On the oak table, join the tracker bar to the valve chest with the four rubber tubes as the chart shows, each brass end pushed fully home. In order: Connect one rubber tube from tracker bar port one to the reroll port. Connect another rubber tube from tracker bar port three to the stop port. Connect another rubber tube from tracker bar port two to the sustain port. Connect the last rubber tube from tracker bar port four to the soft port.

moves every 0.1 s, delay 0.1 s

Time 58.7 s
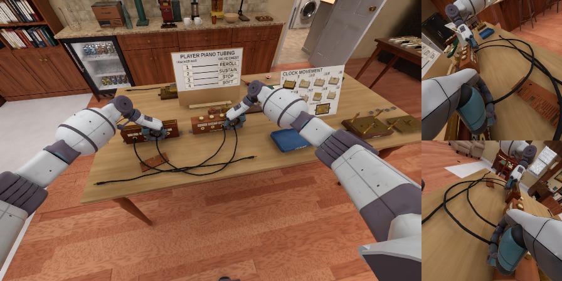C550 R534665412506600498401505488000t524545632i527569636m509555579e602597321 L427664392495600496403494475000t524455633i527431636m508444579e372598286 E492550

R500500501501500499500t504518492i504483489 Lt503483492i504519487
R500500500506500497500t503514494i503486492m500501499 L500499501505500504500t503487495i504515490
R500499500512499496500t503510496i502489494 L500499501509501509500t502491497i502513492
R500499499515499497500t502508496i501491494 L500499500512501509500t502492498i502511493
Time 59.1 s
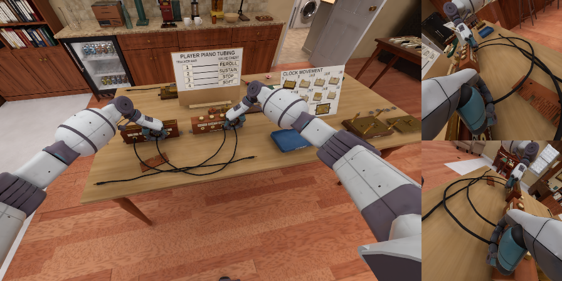C550 R534665412509599506401510488000t526545633i531569636m509556578e606598318 L426664392489599502404490475000t524455633i527431636m508444579e370598284 E492550

R500499499515498500500t501507497i498492495 L500498500514501506500t502494498i502510494
R500500500514498503500t502506497i501492495 L499499500515501502500t502494498i502509494
R501498501513499506500t502506498i501493496 L499498501515502499500t502495498i502508494
R501498501513499509500t502505498i501494496e521507479 L498498501515501497500i502507495e486504476
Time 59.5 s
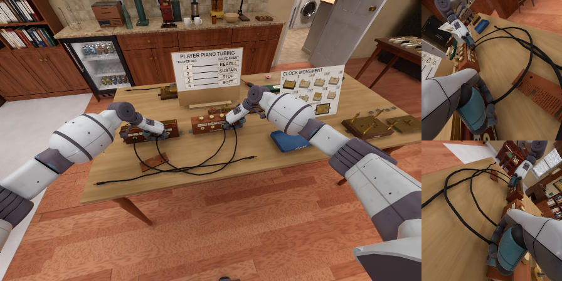C550 R533664413506597525401509488000t525544633i527570636m509556578e614600311 L426664393485597521404491475000t525456634i527430636m508444579e365599276 E492550

R502498501513499510500t501505498 L498498501516501496500t501495498
R502499501513499509500 L498500500516501496500
R502500501513500507500 L499500499515500498500t501496498
R502499501509500505500 L499499500510500499500i500507496
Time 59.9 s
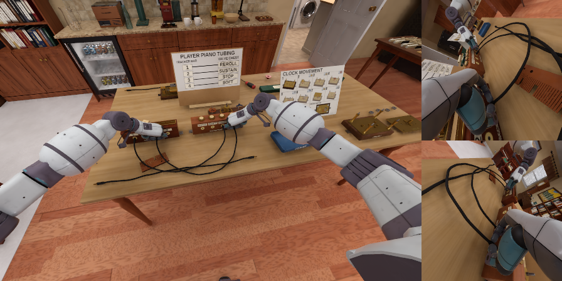C550 R533664413496592540401501488000t526544634i527571636m509556578e619603305 L426663394489592539403499475000t525456634i528430636m508444579e361601269 E492550

Rt500505498i501494497 L499499500
Li501506496
hold
Ri502493496m500499501 Lt501494498i501507496
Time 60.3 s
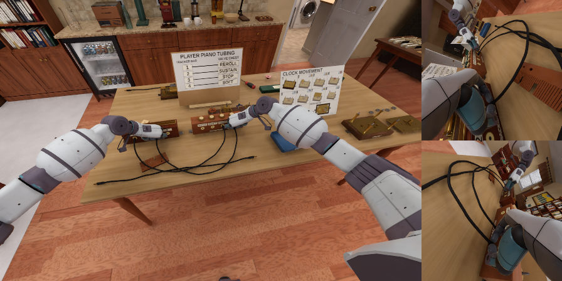C550 R533663413493589545401498487000t525544634i527571636m509556578e622605301 L426663394490589544403501475000t525457634i528430635m508444579e360602265 E492550

R500500502498501497500t501511495i502487493m500499503 L499500501497499503500t502488495i502512493m500500502
R499500502496501492500t502518491i504481489 L500500502494499506500t503481491i504518489
R497500503497501487500t503520489i505479487m500500501 L501500503493500511500t503479489i504520487m500500501
R498501503500500483500t503521489m500500499 L501500504494500516500m500500499
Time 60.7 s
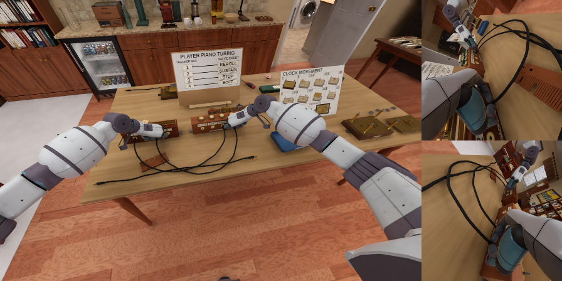C550 R533663414499591542401505488000t525544634i527571636m509555581e620603304 L426663394485590540403495475000t524457634i527430636m508445580e361601268 E492550

R499500503502500487500m500500498 L500500504496499513500
R500500504 L499500504i504521486
R501500504499501504500 L498500504501500495500
R501500504497501513500 L497500504503500486500
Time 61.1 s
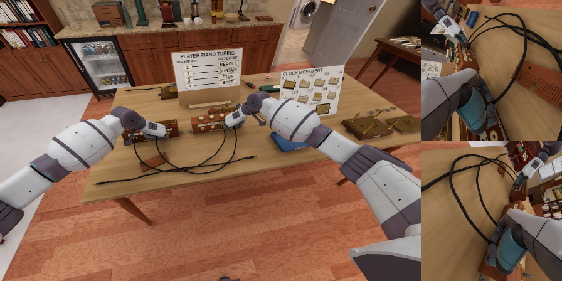C550 R533663414511589544402518488000t526544634i527571636m509555579e618601308 L426663395473589536405481475000t525456634i528430636m508445579e363599274 E492550

R502500504496500519500 L496500504504500481500
R503500505496500520500 L495500505504500481500
R502501505497500514500 L496500506503500486500
R501501506
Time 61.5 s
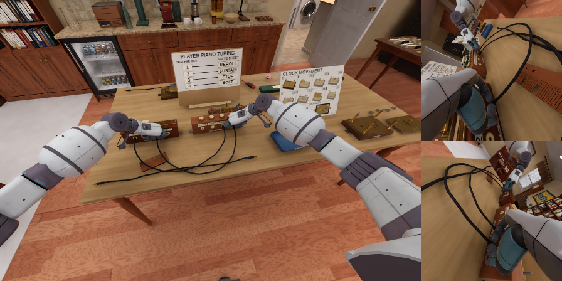C550 R533663415490591539401494488000t526544634i527571636m509555579e619604305 L426663395495591540403506475000t525457634i527430636m508445579e361602268 E492550

R499501506501500495500 L498501506499499505500
R498501506503501486500 L499501507497499514500
R498501506504501481500 L499501507496500519500
R499502506503500481500 L499501507496500520500
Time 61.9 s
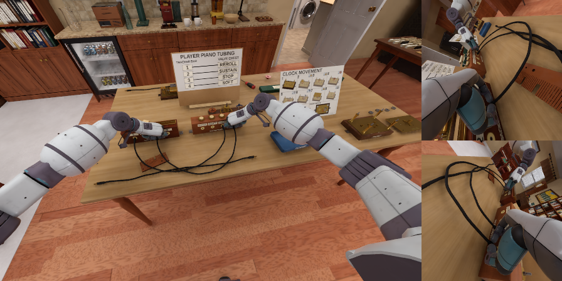C550 R532663416499591542401504488000t527544635i527570636m509555579e618604306 L426663396486591539403496475000t526457635i527430635m508445579e362602270 E492550

R499501507502500486500e494488513 L498501506497499514500
R500501506501501494500t500521487 L498500505499499506500
R502500507499501505500 L497500505501500495500
R502500506497501514500 L496500505503500486500
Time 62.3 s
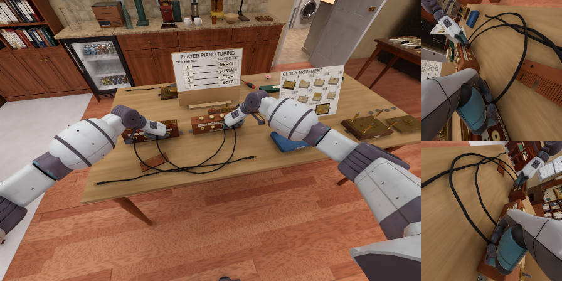C550 R532664416512589544402519488000t527544635i527570635m509555579e617600310 L426663397473589536405481475000t526457635i527430635m508445579e364599276 E492550

R503500505496500519500 L495500505504499481500e494506484
R503500505496500519500 L495500505504499481500
R501501505498500508500 L496500506502500492500
R499501505501500493500 L498500506499500507500
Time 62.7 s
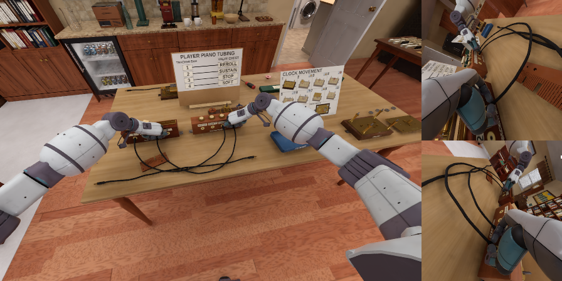C550 R532664417490591539401495488000t526544635i527570636m509555579e618604306 L426663397494591540403505475000t525457634i527430635m508445579e362601270 E492550

R499500505502500489500 L499500507498499511500
R500501505501501494500
L497500506t501478487i504519489m500500499
hold
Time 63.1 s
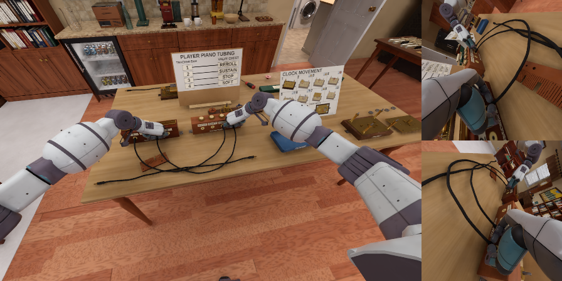C550 R532664417500591541401505488000t526544635i527570636m509555579e617602308 L426663397485591539403495475000t526457635i527431635m508445579e362600272 E492550

R500500505500500499500 L497500506500500501500
R499501505501500493500 L498500506499500507500
R498501506503500487500 L499501507497499514500
R498501507502501488500 L499501507497499512500
L498500507
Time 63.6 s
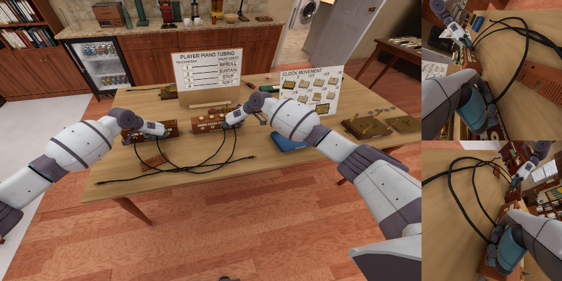C550 R532664417510589544402517488000t527544635i527570635m509555579e616600311 L426663397474589537405483476000t527457635i527431635m508445578e364598277 E492550

R500500507499501504500 L497500507501499495500
R501500507498500513500 L496500506503499487500
R502499504498500513500 L496500504503499488500
R501499501t500519489i503483490 L498500501t501481489i504516490
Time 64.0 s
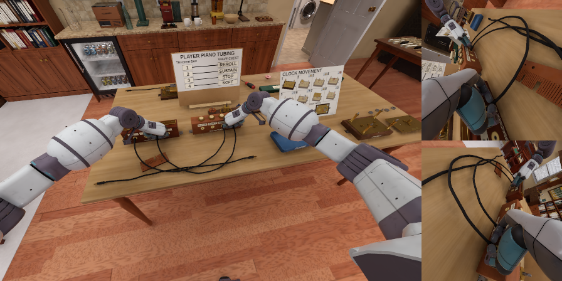C550 R532664417502591542401508488000t527544634i527570636m509555579e617602308 L426663397482591538403492475000t526457635i527431635m508445578e362600273 E492550

R500499500t500508496i501492496 L499500500t500492496i501507496
R500500500t500499500i499500499 Lt501500500i500500499
R500500500499500500500 Lt500501500
Rt500498500i500501499 L499500501500500499500t501502500i500499500
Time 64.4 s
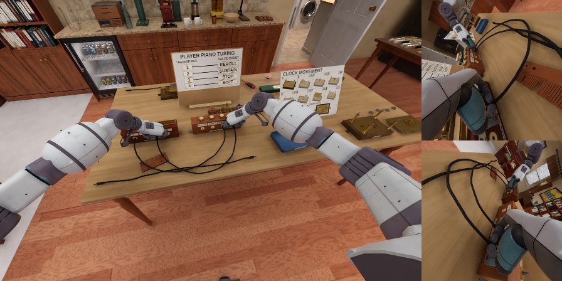C550 R532664416500591542401505488000t527543634i527570636m509555579e618602307 L426663396484591539403494475000t526457635i527430635m508445578e362600272 E492550

R500501500i500502500 Lt500502500i500499500
Rt500497500i499503500 Lt500503500i500497500
R500500500t500495500i499506500m500500503 Lt499505500i499493500m500501503
Rt499497499m500500507 Lt499503499m500500507
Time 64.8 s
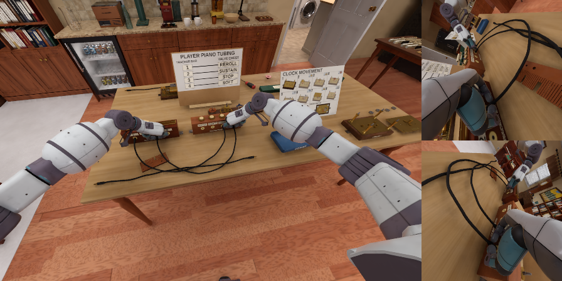C550 R532664416500591541401505488003t527541634i527573635m509555579e618602307 L426663396485591538403495475004t526460635i527428635m508445578e362600271 E492550

Rt498499499m500497507 Lt498500499m500499509
Rm500499509 Li500499500m500500508
Rm500502507 Lm500500506
Rm500502508 Lm500500503
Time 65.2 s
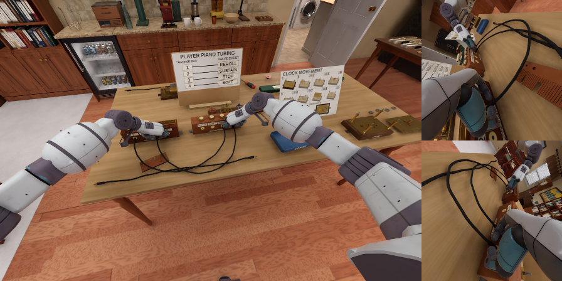C550 R532664416500591541401505488006t525539634i526577635m509553587e618602307 L426663396485591538403495475008t525462634i526423635m508445588e362600271 E492550

Rm500501507 Lm500500502
Rm500500506 Lm500500502
Ri500501500 Li500499500
R500495499 L500496499m500500502
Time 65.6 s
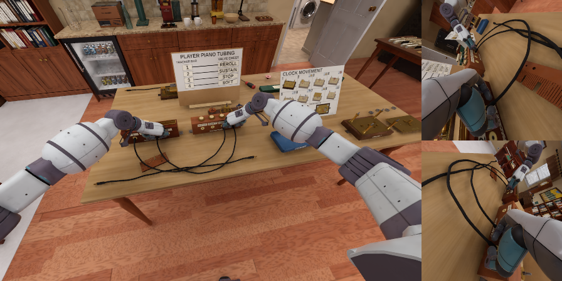C550 R532664416500591541401505487007t525539633i526577635m508554597e618602307 L426663396485591538403495475007t524461634i526423635m508445592e362600271 E492550

R500489497t500499500i500501500m500500501 L500490497t500501499
R502475494499502500500t500497500i500503500e513488500 L501475493500498500500t500503499i500497500
R503461489499505500500m500500497e519482498 L501461489499496500500e485483495
R505449486497511500500m500500496 L498450486498490499500t500502500
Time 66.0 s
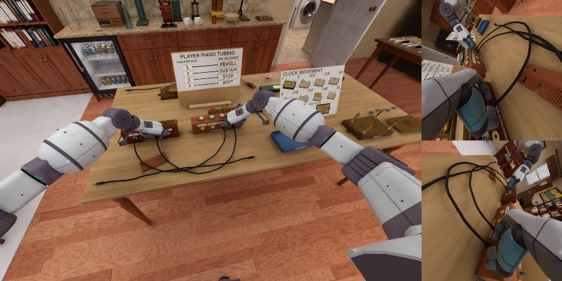C550 R533657414501591541401505489010t525537633i526580635m508555598e623598305 L427656394484591538404495473010t524463633i526420635m508445593e359596269 E492550

R506445485496517501500m500500496 L492446486496483498500
R508457483494522501500 L483458480495477497500
R510471481493524502500 L474471475494475496500
R512484479493526503500 L465485467495474495500
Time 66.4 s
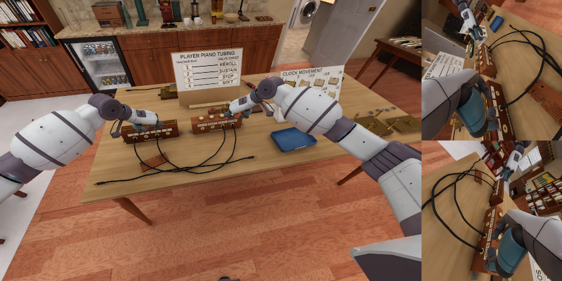C550 R535639408508593536401505510012t525536633i526581635m508555593e629592304 L423639388479593530411495454012t524464633i526419635m508445593e353590266 E492550

R515492476494526503500 L459493462495474495500
R516498473494526503500 L456498458496473495500
R517498473495526504500 L455498458496473494500
R517500474495526504500 L455499458497474494500
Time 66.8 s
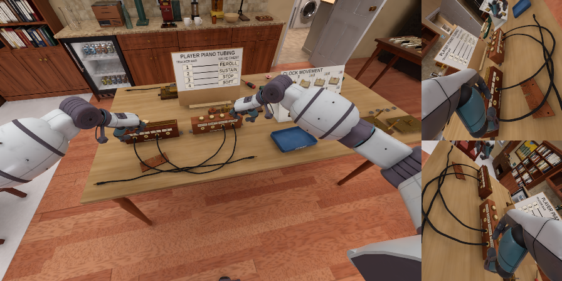C550 R542635398515596522411503545012t525536633i526581635m508555593e637590296 L407635372478596516434497425012t524464633i526419635m508445593e343584249 E492550

R517501474495526505500 L455500458497474494500
R516500474496526505500 L455501457498473494500
R517500473496526505500 L454500457498473494500e482454452
R517501473497526506500 L455501457499474494500e485447455
